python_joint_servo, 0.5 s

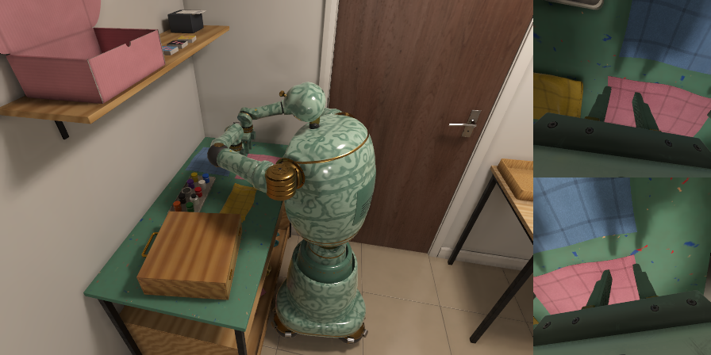R joints 99 29 -99 68 -118 96 -11, 621 -213 828, -1 -1 -100, 36 -93 1, 36. L joints 100 0 -101 66 122 -94 116, 548 -35 830, -1 -1 -100, 37 -93 0, 37. Torso joints 235. Base. Camera -358 926 1750, 48 -64 -60, -81 -59 -2
right.servo_j([1.729, 0.502, -1.726, 1.183, -2.057, 1.667, -0.192])
right.gripper.move(0.036)
left.servo_j([1.747, 0.002, -1.768, 1.153, 2.121, -1.638, 2.020])
left.gripper.move(0.037)
torso.move(0.235)
base.move(0.000, 0.000, 0.000)

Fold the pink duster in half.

right.servo_j([1.669, 0.470, -1.728, 1.116, -2.065, 1.612, -0.187])
right.gripper.move(0.033)
left.servo_j([1.673, -0.006, -1.776, 1.094, 2.042, -1.578, 1.952])
left.gripper.move(0.034)
base.move(0.000, 0.000, -0.001)
